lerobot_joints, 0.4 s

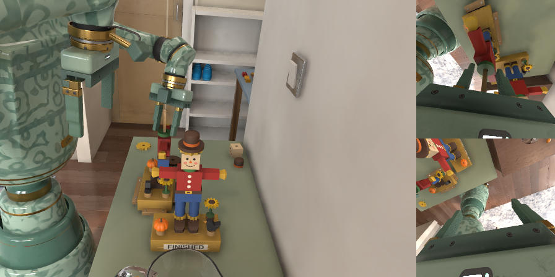R joints 125 57 -94 121 -107 126 -159, 361 -243 394, -9 0 -100, 0 -100 0, 110. L joints 77 30 -72 108 120 -107 -2, 420 49 228, -9 -28 -95, 94 -35 1, 48. Torso joints 340. Base. Camera 604 -717 635, -7 88 -48, 99 12 8
{"right_j1.pos": 124.5, "right_j2.pos": 57.2, "right_j3.pos": -94.1, "right_j4.pos": 120.9, "right_j5.pos": -106.6, "right_j6.pos": 125.5, "right_j7.pos": -158.6, "right_grip.pos": 100, "left_j1.pos": 76.8, "left_j2.pos": 29.6, "left_j3.pos": -71.7, "left_j4.pos": 107.8, "left_j5.pos": 119.6, "left_j6.pos": -107.1, "left_j7.pos": -1.5, "left_grip.pos": 44, "t1.pos": 339.5, "forward.pos": 0.0, "left.pos": 0.0, "turn_left.pos": 0.0}

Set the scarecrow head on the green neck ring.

{"right_j1.pos": 124.5, "right_j2.pos": 57.2, "right_j3.pos": -94.1, "right_j4.pos": 120.9, "right_j5.pos": -106.6, "right_j6.pos": 125.5, "right_j7.pos": -158.5, "right_grip.pos": 100, "left_j1.pos": 79.5, "left_j2.pos": 30.6, "left_j3.pos": -71.3, "left_j4.pos": 108.2, "left_j5.pos": 123.0, "left_j6.pos": -108.2, "left_j7.pos": -0.9, "left_grip.pos": 44, "t1.pos": 339.5, "forward.pos": 0.0, "left.pos": 0.0, "turn_left.pos": 0.0}
